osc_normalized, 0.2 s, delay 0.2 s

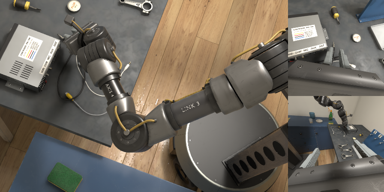R 554 -3 1142, -31 88 -37, 82 44 36, 110. L 542 553 941, 63 12 -76, 18 -98 0, 20. Camera -44 827 2243, 21 -27 -94, -52 -84 12

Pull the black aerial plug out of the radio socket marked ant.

[0.000, 0.000, 0.000, 0.000, 0.000, 0.000, -1.00, -0.063, -0.014, 0.060, -0.008, 0.005, 0.001, -0.43]
